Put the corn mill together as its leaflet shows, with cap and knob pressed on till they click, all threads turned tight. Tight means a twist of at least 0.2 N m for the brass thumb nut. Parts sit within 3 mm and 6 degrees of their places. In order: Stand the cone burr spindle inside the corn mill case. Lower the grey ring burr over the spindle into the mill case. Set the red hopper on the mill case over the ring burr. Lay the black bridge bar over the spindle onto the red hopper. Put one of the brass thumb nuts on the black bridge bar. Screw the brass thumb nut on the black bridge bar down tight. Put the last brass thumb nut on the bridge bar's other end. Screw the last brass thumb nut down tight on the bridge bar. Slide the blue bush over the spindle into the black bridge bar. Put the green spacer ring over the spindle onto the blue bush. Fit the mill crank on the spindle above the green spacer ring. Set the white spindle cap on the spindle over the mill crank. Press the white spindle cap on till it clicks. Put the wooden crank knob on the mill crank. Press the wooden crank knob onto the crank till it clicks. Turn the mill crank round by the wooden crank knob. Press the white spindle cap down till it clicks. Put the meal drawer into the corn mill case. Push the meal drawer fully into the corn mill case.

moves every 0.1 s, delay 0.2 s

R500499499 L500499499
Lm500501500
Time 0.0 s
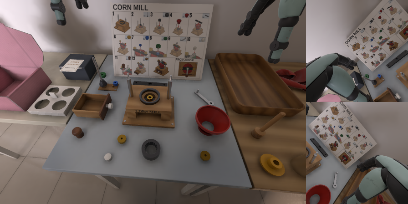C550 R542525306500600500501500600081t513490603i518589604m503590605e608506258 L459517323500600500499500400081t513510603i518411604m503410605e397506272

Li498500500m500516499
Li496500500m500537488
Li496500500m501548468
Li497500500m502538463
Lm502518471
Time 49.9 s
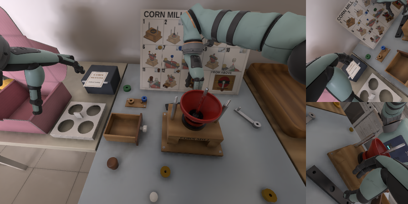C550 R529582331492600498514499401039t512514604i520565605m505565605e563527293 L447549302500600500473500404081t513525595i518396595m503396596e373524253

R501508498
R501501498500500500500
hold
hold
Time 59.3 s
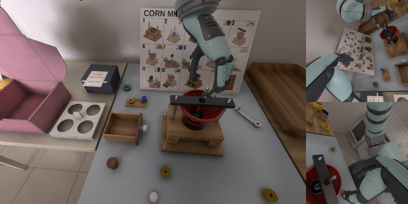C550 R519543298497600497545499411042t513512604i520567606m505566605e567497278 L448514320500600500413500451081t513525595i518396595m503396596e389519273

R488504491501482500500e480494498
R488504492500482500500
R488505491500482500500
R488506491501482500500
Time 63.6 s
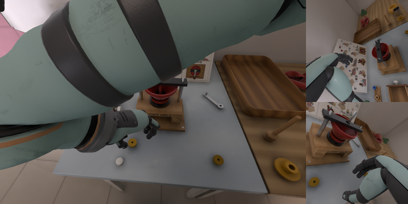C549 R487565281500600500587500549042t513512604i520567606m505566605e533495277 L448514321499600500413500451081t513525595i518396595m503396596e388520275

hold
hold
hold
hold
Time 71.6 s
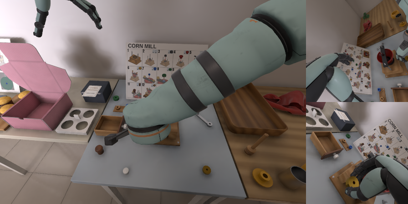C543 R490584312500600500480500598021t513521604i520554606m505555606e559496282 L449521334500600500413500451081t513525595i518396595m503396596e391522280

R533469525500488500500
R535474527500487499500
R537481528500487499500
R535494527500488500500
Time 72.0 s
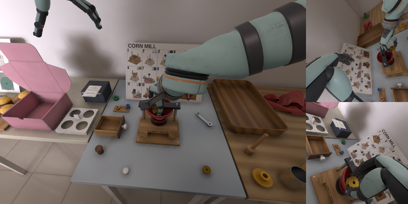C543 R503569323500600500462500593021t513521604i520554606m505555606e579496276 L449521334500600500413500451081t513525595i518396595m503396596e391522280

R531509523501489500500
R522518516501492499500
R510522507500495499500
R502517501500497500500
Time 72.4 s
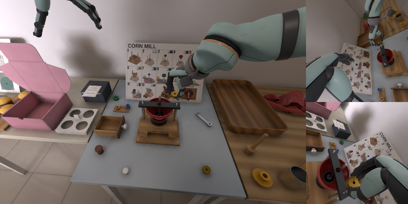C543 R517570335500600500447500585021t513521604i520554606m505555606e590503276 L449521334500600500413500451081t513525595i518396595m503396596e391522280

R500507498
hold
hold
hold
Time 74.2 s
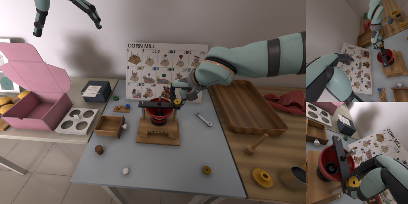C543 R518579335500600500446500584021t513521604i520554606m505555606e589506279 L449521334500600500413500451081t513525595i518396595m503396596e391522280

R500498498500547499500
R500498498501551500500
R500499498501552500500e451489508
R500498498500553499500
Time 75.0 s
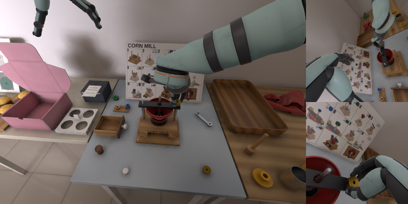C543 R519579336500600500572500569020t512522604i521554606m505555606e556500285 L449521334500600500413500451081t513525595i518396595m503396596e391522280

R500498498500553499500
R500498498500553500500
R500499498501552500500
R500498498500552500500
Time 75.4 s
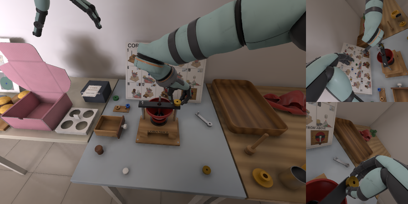C543 R519579335500600500600500497020t513522604i521554606m505555606e543507289 L449521334500600500413500451081t513525595i518396595m503396596e391522280

R500498498500552500500
R500498498500551500500
R499498498501551500500
R500499498501552501500
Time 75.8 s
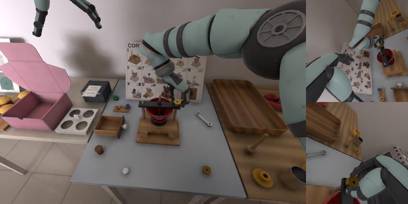C543 R519579335501600500568499427020t513522604i521554606m505555606e540517293 L449521334500600500413500451081t513525595i518396595m503396596e391522280

R500499498500552501500t501516495i497488496m500490495
R500498498500552500500
R501498498500552500500
R501498499500552501500
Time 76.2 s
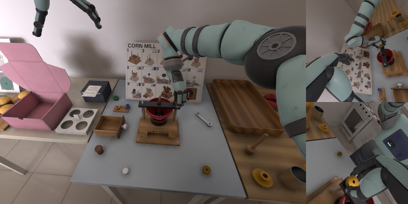C543 R519580335501600500496500400020t514522604i521555606m505554605e552522297 L449521334500600501413500451081t513525595i518396595m503396596e391522280

R500498499500549501500
R500498499500531501500
hold
hold
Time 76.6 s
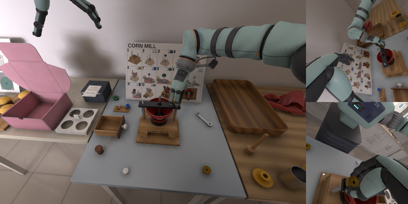C543 R519580335501600499431500428020t514521604i520554606m505554605e570520294 L449521334500600500413500451081t513525595i518396595m503396596e391522280

hold
R501499499501495501500t500514497i499492498m500494498
R502501499501486500500t500505499i500497499m500498499
R502501499500469500500t500499500i500501500m500501500
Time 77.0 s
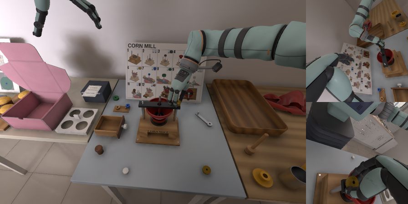C543 R519580335500600499429500430020t514521604i520554605m505554605e570520294 L449521334500600500413500451081t513525595i518396595m503396596e391522280

R502501499500454500500t500498500i500501500m500501500
R501501499500448500500t500498500i499502500m500501500
R501500498500447500500t500497500i500502500m500501500
R501499498500447500500t500496500i499505500m500504500
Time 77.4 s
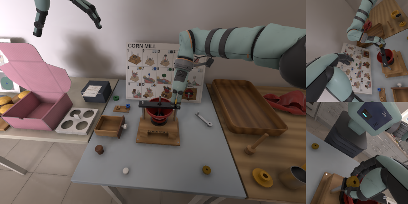C543 R519580335500600500474500403024t514520605i521556606m504556605e555523297 L449521334500600500413500451081t513525595i518396595m503396596e391522280

R501498498501447499500t499498500i500505499m501505500
R501498497501446499500i500503500e474484491
R501499497500446500500m501502500
R502499498500447500500
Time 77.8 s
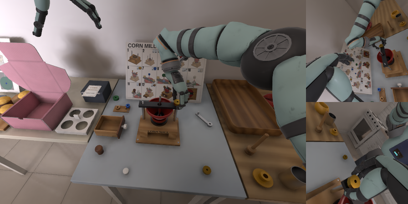C543 R519580335500600500552500415031t513517605i520561605m505561605e541518294 L449521334500600500413500451081t513525595i518396595m503396596e391522280

R502499498500447500500i500499500m500499500
R501498499500448500500
R501498499500448500500
R501498498500448500500
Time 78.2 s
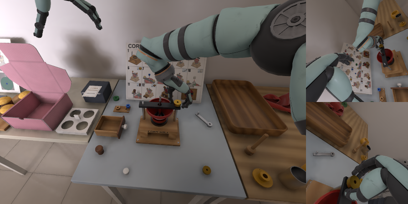C543 R519581336500600499598500480032t513517605i520561606m505561605e544508289 L449522334500600500413500451081t513525595i518396595m503396596e391522280

R501498498500448501500
R501498499500448501500
R501498499500448501500
R501499499500448501500
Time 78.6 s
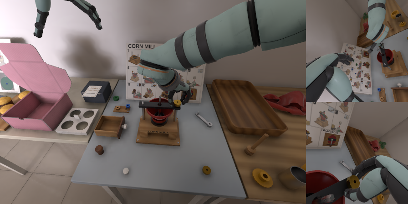C543 R519581336501600499582500557031t513517605i520561606m505561605e557500285 L449522334500600500413500451081t513525595i518396595m503396596e391522280

R501499499500447501500
R502499499500447500500
R502499499500448501500
R502499499499448501500
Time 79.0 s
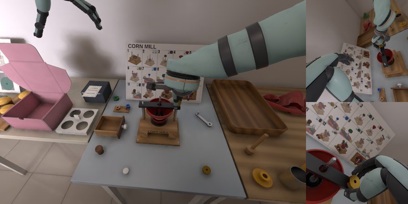C543 R519581335501600500514500599031t513517605i520561606m505561605e576501281 L449522334500600500413500451081t513525595i518396595m503396596e391522280

R502499500499452501500
R501499501500471501500
R501499501500490501500
hold
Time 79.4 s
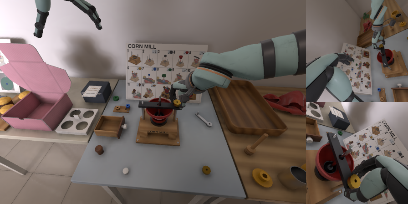C543 R519581335501600500445501583031t513517605i520561606m505561605e589507279 L449521334500600500413500451081t513525595i518396595m503396596e391522280

hold
hold
hold
hold
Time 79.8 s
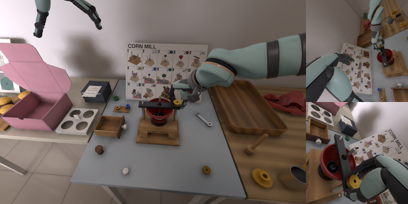C543 R519581336500600500441501581031t513517605i520561606m505561605e590508279 L449521334500600500413500451081t513525595i518396595m503396596e391522280

R500499498
hold
R500499499
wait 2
Rt500505500i500494500m500495500
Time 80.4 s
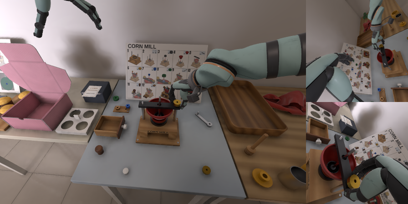C543 R519581336500600500442501581031t513517605i520561606m505561605e590508280 L449522334500600500413500451081t513525595i518396595m503396596e391522280

hold
Rt500505500i500494500m500495500
Rt500505500i500499500m500495500
Rt500503499i499496499m500498499
Rt501510497i499493498m500496498
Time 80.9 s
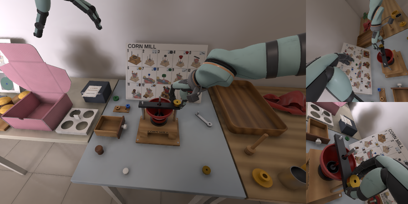C543 R519581336500600500442501581022t513522604i520556606m505556605e590508279 L449522334500600500413500451081t513525595i518396595m503396596e391522280

Rt501512496i499491497m500494497
Rt501512497i499492498
R501499498500506500500i499492498
R501498498500516500500t501512497
R501498498500529500500
R500499498501543500500t502514497i498490498m499493498
R500498498501550500500t502515496i498490497m499492497
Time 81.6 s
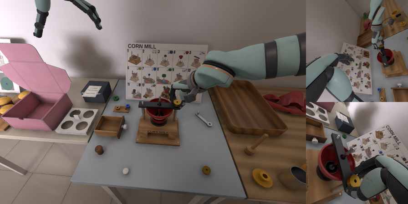C543 R519581335500600499456501590021t513523604i521556606m506556605e586505280 L449522334500600500413500451081t513525595i518396595m503396596e391522280

R501498499501552500500t502516495i498489497m499491497e452487508
R501499499500553499500m500491497
R501498499500553499500t502517495m500492497
R501498499500552499500
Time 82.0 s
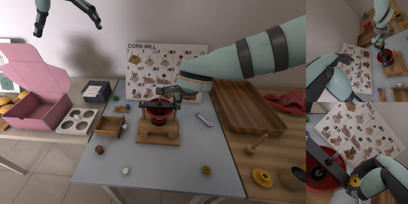C543 R519581335500600500529500596020t512523604i521555606m505555605e568499283 L449521334500600500413500451081t513525595i518396595m503396596e391522280

R501499499500552499500
R501499498501552500500
R501498498501551500500
R501498499500551500500
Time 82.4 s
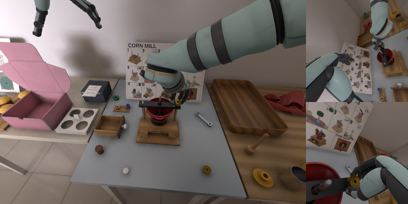C543 R519581335500600500589500545020t512522604i521555606m505555605e550502286 L449521334500600500413500451081t513525595i518396595m503396596e391522280

R502499498500551500500
R502498498500551500500
R501498498500551500500
R501499498500551500500
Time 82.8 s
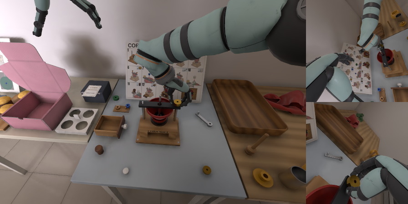C543 R519581335500600500595500468020t512522604i521555606m505555605e541511290 L449521334500600500413500451081t513525595i518396595m503396596e391522280

R502499498500551500500t504518495
R502499498500551500500
R501499498500551500500
R502498498500551500500
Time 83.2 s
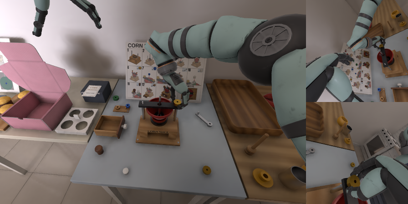C543 R519581335500600500544500410020t512522604i521555606m505555605e543520295 L449521333500600501413500451081t513525595i518396595m503396596e391522280

R503498498500552500500
R502499498500552500500
R502499498501552500500
R502498497501540501500
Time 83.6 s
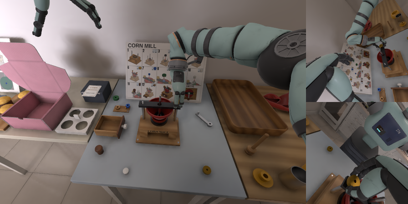C543 R519581335501600500467500405020t513523604i521555606m505555605e561522296 L449521333500600500413500451081t513525595i518396595m503396596e391522280

R501498497500519501500
hold
hold
R501498498t504515495i498491497m500494498
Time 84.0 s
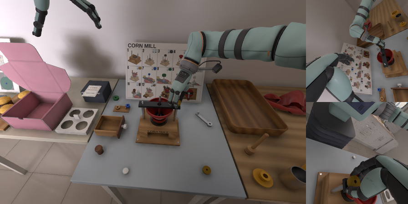C543 R519581335500600499428500431020t512522604i521555606m505555605e571520294 L449521334500600500413500451081t513525595i518396595m503396596e391522280

L501498498
hold
R501498498500497500500t502508498i499495499m500497499
R501498498500492500500t500500501i501500500m500499500
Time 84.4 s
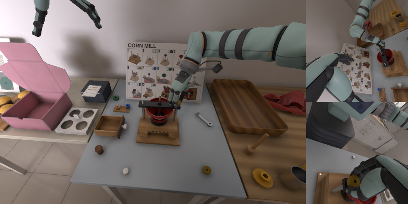C543 R519581335500600500428500430020t513522604i520555606m505555605e571520294 L449521334500600500413500451081t513525595i518396595m503396596e391522280

R501498498501479500500t500499500i500501500m500501500
R502499498501462500500t500499500i500502500m500502500
R501499498500451500500t500498500i500502500m500502500
R500499498500447500500t500497500i500503500m500502500
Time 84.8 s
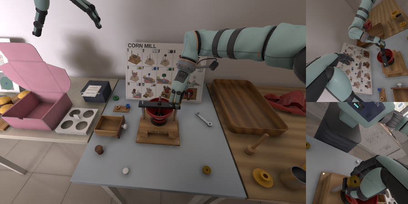C543 R519581335500600500455500410024t513521605i521557606m505558606e563522296 L449521334500600501413500451081t513525595i518396595m503396596e391522280

R500499498500446500500t499496500i500505500m500504500
R500499498500447499500t500498500i499504500
R501498497501447499500i499502500m501502500e469487490
R502498497501446499500
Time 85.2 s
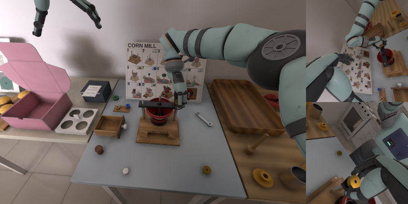C543 R519581335500600500533500406031t513517605i521561606m505561606e545521296 L449521334500600500413500451081t513525595i518396595m503396596e391522280

R502498498500446500500
R502499498500447500500
R502499499500447500500
R501498499500447500500
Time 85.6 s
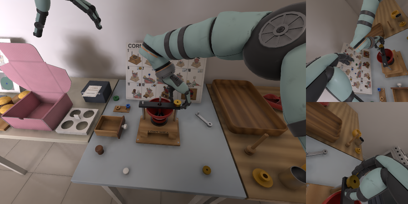C543 R519581335500600500592500460032t513517605i520562606m506562606e542512291 L449521334500600500413500451081t513525595i518396595m503396596e391522280

R501498498500448500500
R501498498500448500500
R501498499500448501500
R501499499500448501500
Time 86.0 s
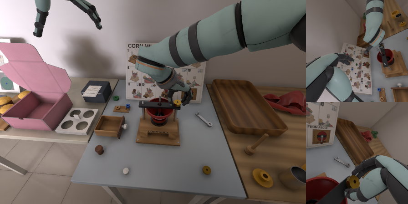C543 R519581335501600500592499540032t513517605i520562606m506561606e551502286 L449521334500600500413500451081t513525595i518396595m503396596e391522280

R501499499500448500500
R501499499500447500500
R501499499500448501500
R501499498499448501500
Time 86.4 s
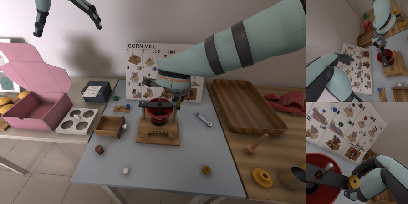C543 R519581335501600500534500594032t513517605i520562606m506561606e568499283 L449521334500600500413500451081t513525595i518396595m503396596e391522280

R501498499499448501500
R502499500499448501500
R502499501500460501500
R502498501500481501500
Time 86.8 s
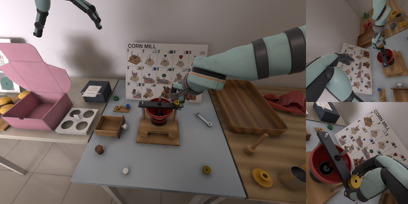C543 R519581335502600499456501590032t513517605i520562606m506561606e587505280 L449521334500600500413500451081t513525595i518396595m503396596e391522280

hold
R499499499500500501500
hold
hold
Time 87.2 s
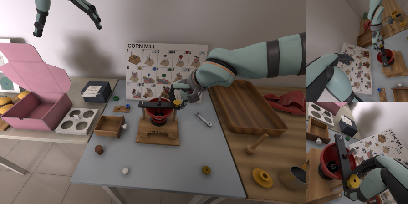C543 R519581335500600500441500581032t513517605i520562606m506561606e590507279 L449521334500600500413500451081t513525595i518396595m503396596e391522280

Rt500506500i500493500m500494500
hold
Rt500506500i500493500m500494500
Rt500501499i500497499m500499499
Rt500507498i499495498m499496498
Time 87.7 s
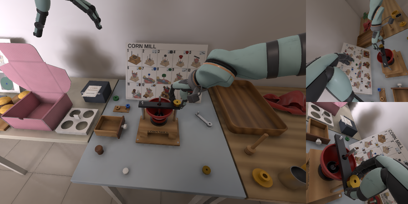C543 R519581335500600500441500581024t513521605i520557606m506557606e590507279 L449521334500600500413500451081t513525595i518396595m503396596e391522280

Rt501514496i499492497m499493497
R501498498t502519494i499490497m499491497
hold
R501498498500506500500t501517495
R501498498500517500500
R500498498500530500500i498490497
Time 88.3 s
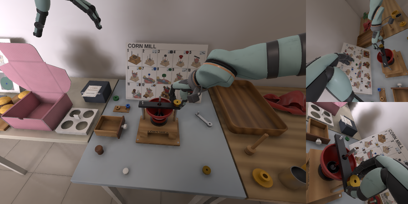C543 R519581335500600500442500582020t513523604i521556605m505556605e589507279 L449521334500600500413500451081t513525595i518396595m503396596e391522280

R500498499500542500500
R501498499500550500500
R501498499501552499500
R501498499501552499500
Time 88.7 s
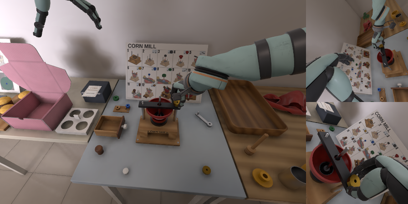C543 R519581335500600499490501599020t512523604i521556605m505556605e578501281 L449521334500600500413500451081t513525595i518396595m503396596e391522280

R501498499500552500500e450497508
R501498499500552500500
R502498499500552499500
R502498499500552499500
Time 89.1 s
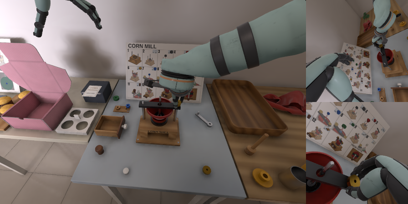C543 R519581335500600500564500576020t512523604i521555605m505555605e558499284 L449521334500600500413500451081t513525595i518396595m503396596e391522280

R502498498500552500500
R502498498501551500500
R502498498500551500500t504517495
R502498498500551500500
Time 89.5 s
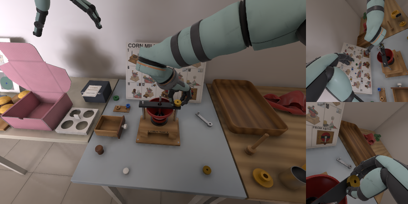C543 R519581335500600500600500507020t512522604i521555605m505555605e544506288 L449521334500600500413500451081t513525595i518396595m503396596e392522280

R502498498500551500500
R502498498500551500500
R502498498500551500500
R502498498500551500500
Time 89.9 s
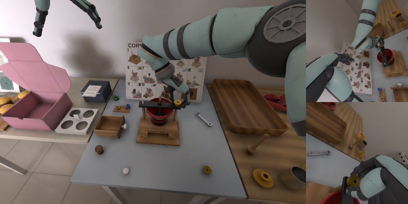C543 R519581335500600500575500434020t513522604i521555605m505555605e540516293 L449521334500600500413500451081t513525595i518396595m503396596e391522280

R502498498500552500500
R502498498500552500500
R502498498500551500500
R502498498501551500500
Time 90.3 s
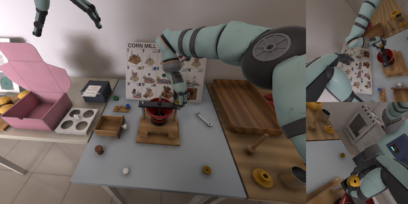C543 R519581335500600500505500400020t513523604i521555605m505555605e551522296 L449521334500600500413500451081t513525595i518396595m503396596e391522280

R502498497501552500500
R501498497500541501500
R501497498500519501500
R501497498501504501500
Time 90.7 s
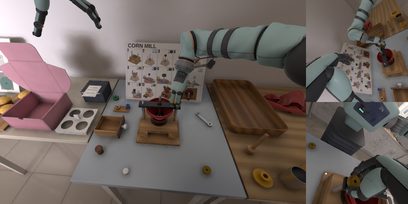C543 R519581335501600499434500425020t512523604i521555605m505555605e570520294 L449521334500600500413500451081t513525595i518396595m503396596e391522280

hold
hold
R501498498501494500500t502509498i499495499m500496499
R501498498500486500500t499500500i500500501m500499500
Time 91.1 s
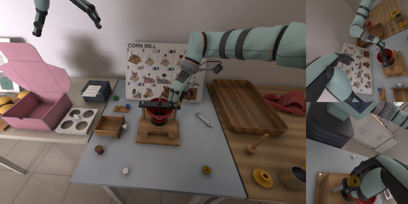C543 R519581335500600500428500431020t512523604i521555605m505556605e572519294 L449521334500600500413500451081t513525595i518396595m503396596e391522280

R501498498500470500500t500499500i500501500m500501500
R501499498501454500500t500498500i500501500m500502500
R501499498500448500500i500502499m500502499
R500498498500447499500t500497500i500502500m500502500
